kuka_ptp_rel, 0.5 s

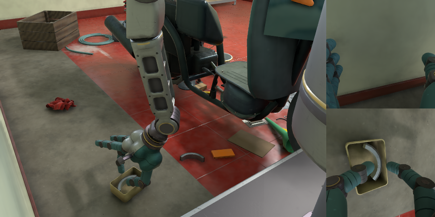R joints 64 113 -27 57 -9 -38 42, 206 -674 65, 27 -42 -87, 14 -88 46, 29, tips 0 -30 231, 37 163 208, 0 27 234, -37 161 209. L joints 90 111 12 91 85 60 -130, 459 182 384, 95 -26 -19, -26 -97 3, 202, tips 0 120 232, 37 -117 234, 0 -117 234, -37 -117 234. Torso joints 5. Camera 540 91 853, -47 -72 -51, -84 55 0

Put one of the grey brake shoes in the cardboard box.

R: PTP_REL {A1 -1.53, A2 -2.34, A3 -0.94, A4 5.47, A5 -0.02, A6 -2.90, A7 1.24}
R: GRIP(36.0)
R: SET_thumb({thumb_x 0.0, thumb_y -2.1, thumb_z 0.5})
R: SET_index({index_x 0.0, index_y 0.4, index_z -0.9})
R: SET_middle({middle_x 0.0, middle_y 2.0, middle_z 0.1})
R: SET_ring({ring_x 0.0, ring_y 1.2, ring_z -0.3})
